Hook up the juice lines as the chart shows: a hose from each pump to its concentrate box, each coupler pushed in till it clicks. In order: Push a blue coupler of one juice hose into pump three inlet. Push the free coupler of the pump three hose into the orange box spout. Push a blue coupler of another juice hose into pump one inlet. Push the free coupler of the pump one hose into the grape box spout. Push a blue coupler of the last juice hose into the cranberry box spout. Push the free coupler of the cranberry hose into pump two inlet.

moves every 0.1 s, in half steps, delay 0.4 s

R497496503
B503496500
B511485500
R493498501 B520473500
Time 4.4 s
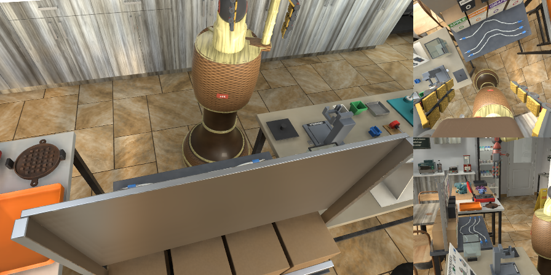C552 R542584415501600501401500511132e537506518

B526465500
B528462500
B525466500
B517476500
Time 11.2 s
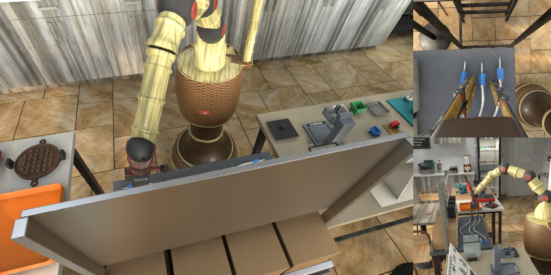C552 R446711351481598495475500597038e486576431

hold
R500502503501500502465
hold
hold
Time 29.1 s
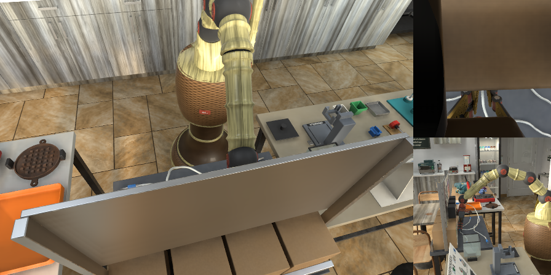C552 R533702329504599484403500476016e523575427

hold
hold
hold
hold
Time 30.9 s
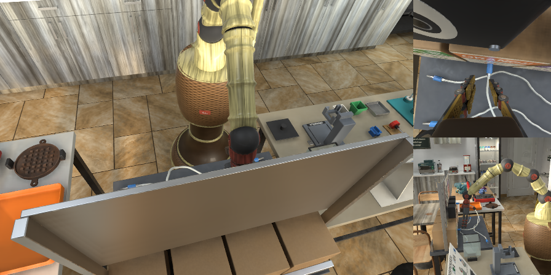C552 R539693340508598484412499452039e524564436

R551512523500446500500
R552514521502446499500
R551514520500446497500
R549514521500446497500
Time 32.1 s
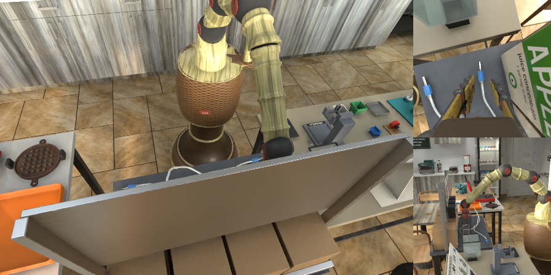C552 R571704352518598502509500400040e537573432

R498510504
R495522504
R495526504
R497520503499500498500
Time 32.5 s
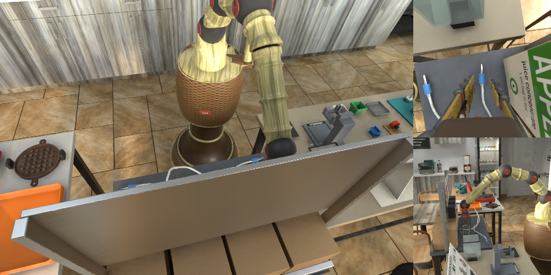C552 R572704352518598503512500401040e538573432

R500516503
R500512503499500498480
R498508501
R498504501500500500500
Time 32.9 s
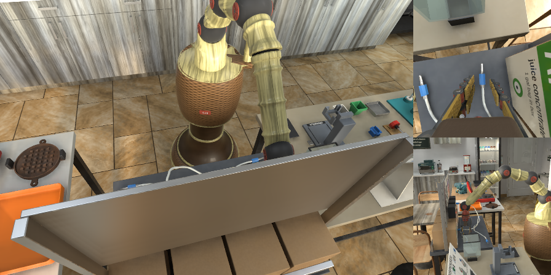C552 R571709352518598503512500401040e538576430

hold
Re504504489
hold
R497500500499500498468
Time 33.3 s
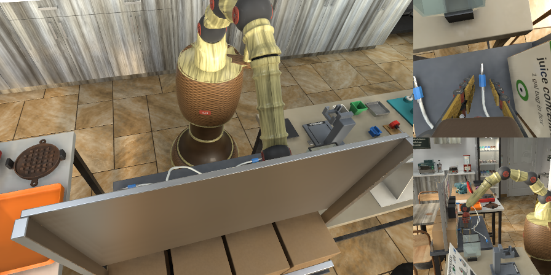C552 R572712352519598502512500401040e538577430

hold
hold
hold
hold
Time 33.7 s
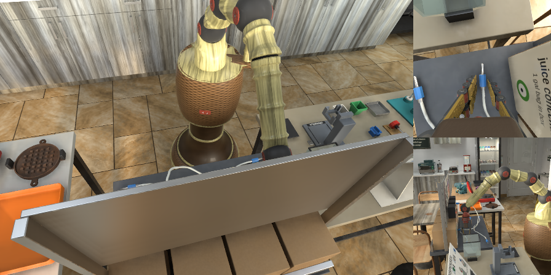C552 R572712353519598503512501401024e538577429

hold
hold
hold
R497480505498502501500
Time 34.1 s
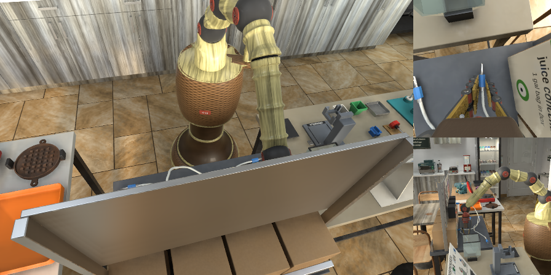C552 R571712352519598503512501401016e538577429

R496458511498504501500
R494432515499508498500
R490420522502514499500
R478414529500524500500
R464416538500532500500
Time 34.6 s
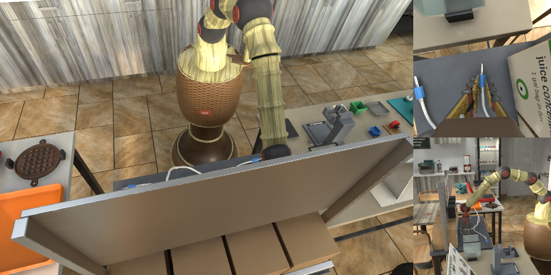C552 R571709353519598502510500401016e538574431

R453420547502540499500
R447422552503548500500
R444424555503550500500
R444424555503550500500
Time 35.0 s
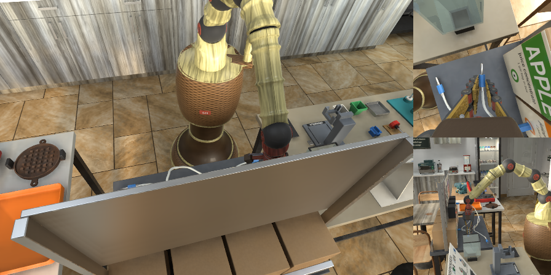C552 R567692359519598497493499400016e533559442

R443422551501550502500
R444422545501552502500
R448428528503554500500
R453436503503556500500
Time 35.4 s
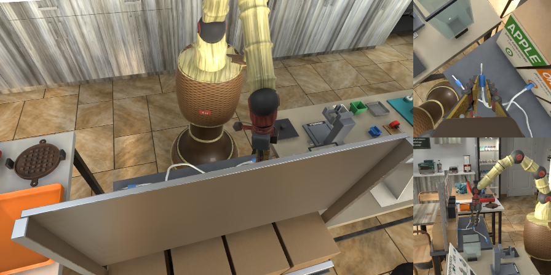C552 R555676371518598491457500410016e526544459

R463452463503554500500
R478468427501550502500
R489486407501542502500
R498494402498534501500
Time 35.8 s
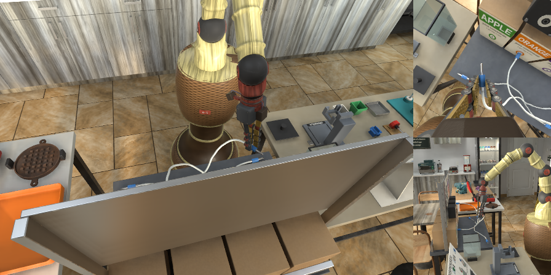C552 R544660376513598485425500434016e521535473

R503496411497528500500
R506494424497524500500
R505494444497518500500
R506494461497512500500
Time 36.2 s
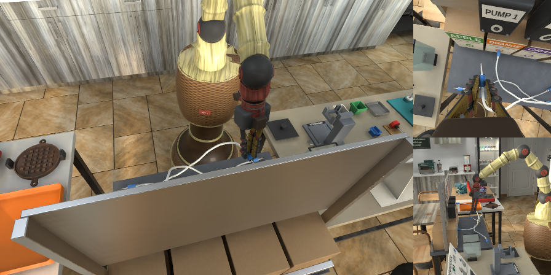C552 R542657357507598484408500461016e523541462

R503494482497506500500
R500496497
hold
hold
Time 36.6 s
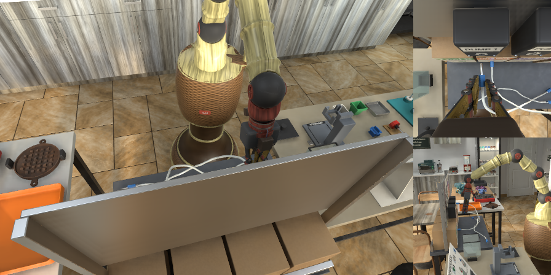C552 R543656344505598482403500475016e525547452

hold
R500496497
R501496492
R501496492
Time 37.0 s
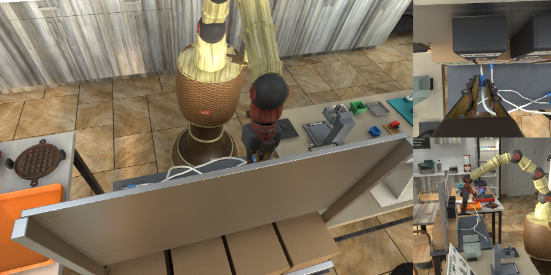C552 R544656343505598481403500475016e525547452

R501494492
R501492492
R502494493
R502496493
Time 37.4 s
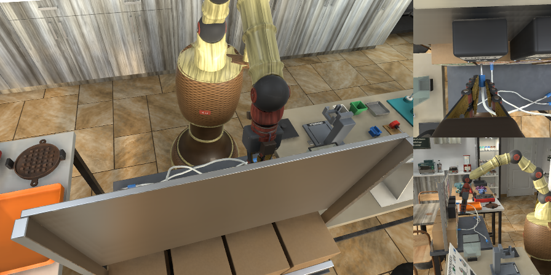C552 R544657341504598482403500475016e525548450

R501496492
R501496492
R501496492
R502496490
